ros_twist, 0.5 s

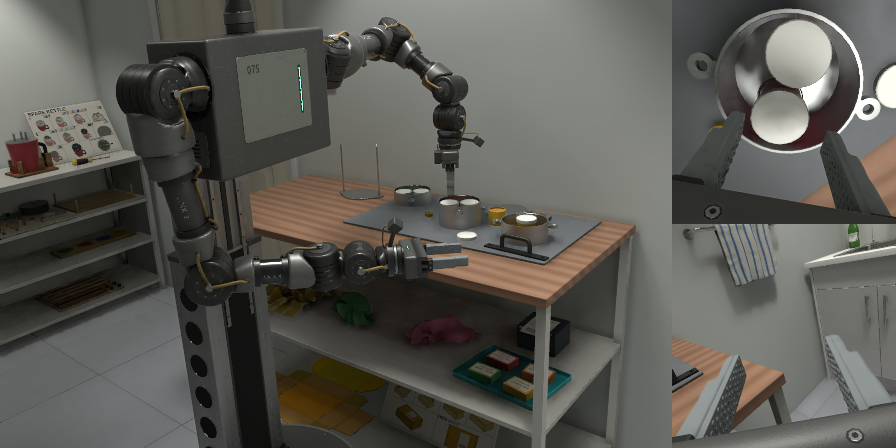R 475 137 933, 80 61 0, 61 -80 0, 64. L 203 637 917, 0 0 -100, 46 -89 0, 61. Base. Camera 1044 -1014 1438, -58 75 -32, 80 59 -7

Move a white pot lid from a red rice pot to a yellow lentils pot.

right_twist: {linear: {x: 0.000, y: 0.000, z: 0.000}, angular: {x: 0.00, y: 0.00, z: 0.00}}
right_gripper: {position: 0.064}
left_twist: {linear: {x: -0.007, y: 0.000, z: 0.001}, angular: {x: 0.01, y: 0.00, z: -0.05}}
left_gripper: {position: 0.061}
cmd_vel: {linear: {x: 0.000, y: 0.000}, angular: {z: 0.000}}
